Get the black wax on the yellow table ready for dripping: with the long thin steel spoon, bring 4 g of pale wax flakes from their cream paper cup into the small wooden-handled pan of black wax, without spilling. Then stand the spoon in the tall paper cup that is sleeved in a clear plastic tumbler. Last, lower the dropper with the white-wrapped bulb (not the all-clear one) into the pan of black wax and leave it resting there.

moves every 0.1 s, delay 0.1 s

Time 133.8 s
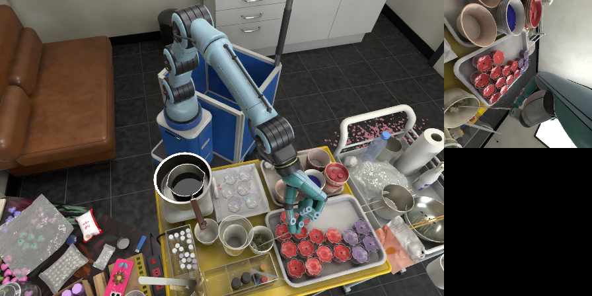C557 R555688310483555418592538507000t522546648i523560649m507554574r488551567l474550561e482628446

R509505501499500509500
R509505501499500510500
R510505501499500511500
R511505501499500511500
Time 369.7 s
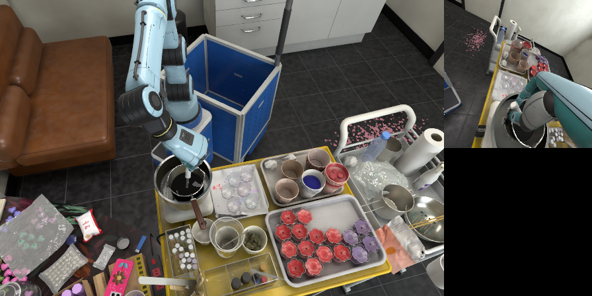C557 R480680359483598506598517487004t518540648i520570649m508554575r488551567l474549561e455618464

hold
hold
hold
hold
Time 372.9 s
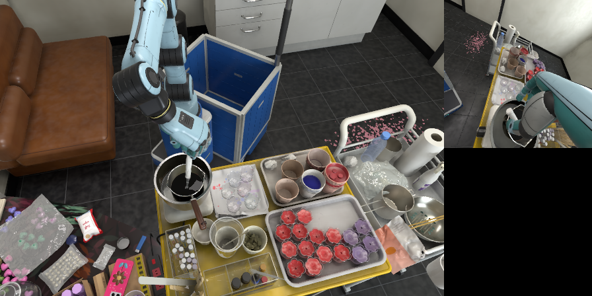C557 R481664362483598506598517487031t518522648i518590649m508551588r488548578l474547571e455618466

R501458518
hold
R500492504
hold
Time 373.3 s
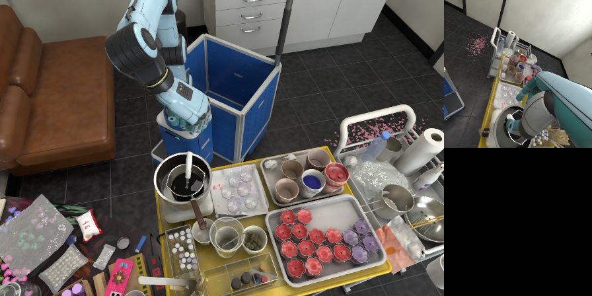C557 R482649369483598506598517487031t518522648i518590649m508551588r488548578l474547571e455617469

hold
hold
hold
hold
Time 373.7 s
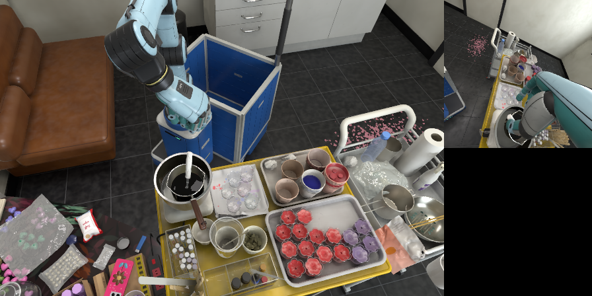C557 R482648369483598506598517487031t518522648i518590649m508551588r488548578l474547571e455617469

hold
hold
hold
hold
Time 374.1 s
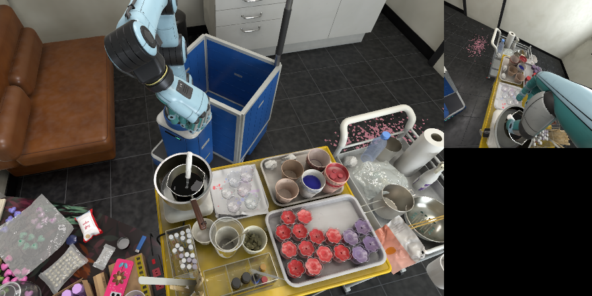C557 R482648369483598506598517487031t518522648i518590649m508551588r488548578l474547571e455617469

hold
hold
hold
hold
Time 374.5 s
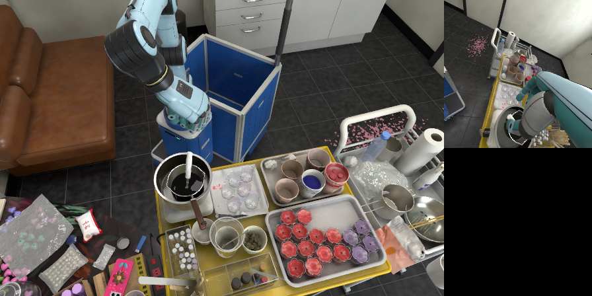C557 R482648369483598506598517487031t518522648i518590649m508551588r488548578l474547571e455617469

hold
hold
hold
hold
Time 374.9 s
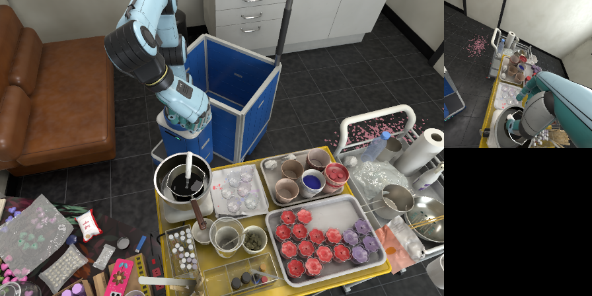C557 R482648369483598506598517487031t518522648i518590649m508551588r488548578l474547571e455617469

done
